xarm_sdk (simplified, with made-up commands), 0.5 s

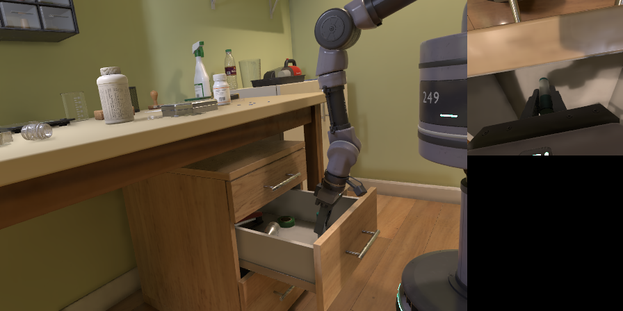R 338 -265 49, 24 -20 -95, 65 76 0, 25. Camera 646 620 504, -7 -97 -21, -99 10 -11
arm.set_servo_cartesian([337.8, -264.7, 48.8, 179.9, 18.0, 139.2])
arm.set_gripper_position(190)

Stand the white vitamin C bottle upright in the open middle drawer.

arm.set_servo_cartesian([337.8, -264.6, 49.7, 179.9, 18.0, 139.2])
arm.set_gripper_position(391)
